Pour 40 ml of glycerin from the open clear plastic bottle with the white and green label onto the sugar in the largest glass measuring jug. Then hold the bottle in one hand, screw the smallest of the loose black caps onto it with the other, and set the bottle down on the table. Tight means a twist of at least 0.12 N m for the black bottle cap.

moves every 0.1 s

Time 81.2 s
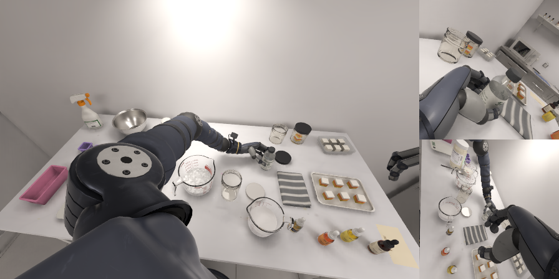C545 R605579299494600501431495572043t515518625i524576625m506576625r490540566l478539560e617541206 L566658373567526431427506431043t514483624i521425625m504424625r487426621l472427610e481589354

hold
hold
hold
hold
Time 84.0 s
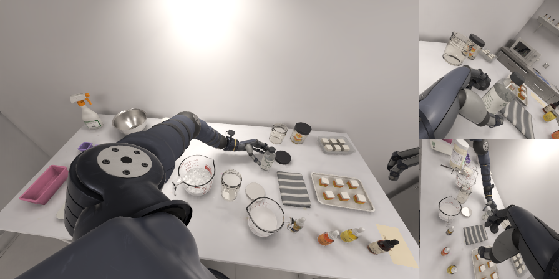C545 R605579299494600501431495572043t515518625i524576625m506576625r490540566l478539560e617541206 L562656378567526431427506431076t515499625i521408626m504408626r487407622l472406607e479589355

L478478522
L476469525
L477464524
L480464521
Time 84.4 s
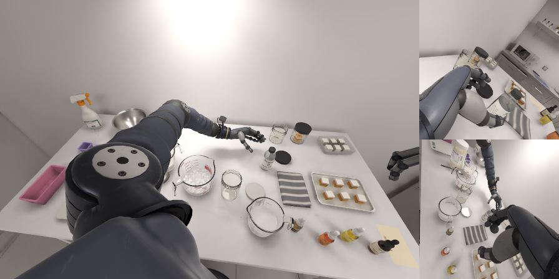C545 R605579299494600501431495572043t515518625i524576625m506576625r490540566l478539560e617540206 L553643388568526431428506431078t515500625i521407626m504407626r487406622l472406607e470579360

L484467517
L489475512
L493484507
L497493503
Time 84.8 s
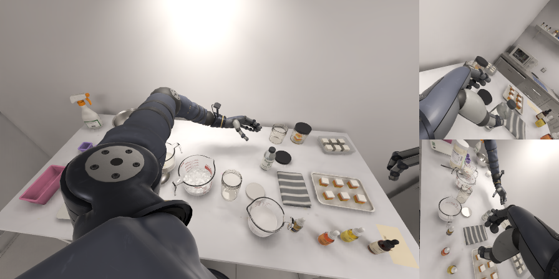C545 R605579299494600501431495572043t515518625i524576625m506576625r490540566l478539560e617540206 L547632393567527431427506431078t515500625i521407626m504407626r487406622l472406607e465572362

hold
hold
hold
L500499500
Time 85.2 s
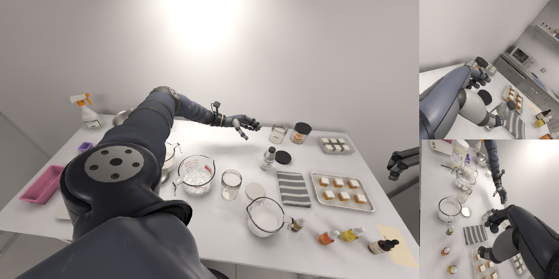C545 R605579299494600501431495572043t515518625i524576625m506576625r490540566l478539560e617540206 L547632394567526431427506431078t515500625i521407626m504407626r487406622l472406607e464572362

hold
hold
hold
hold
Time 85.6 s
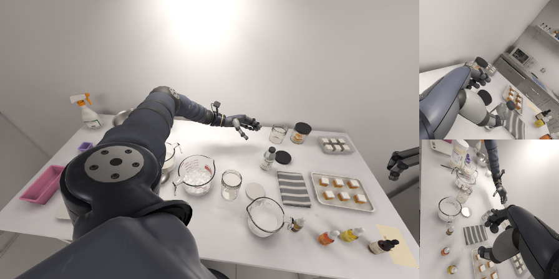C545 R605579299494600501431495572043t515518625i524576625m506576625r490540566l478539560e617540206 L547632394567526431427506431078t515500625i521407626m504407626r487406622l472406607e464571362

hold
hold
hold
hold
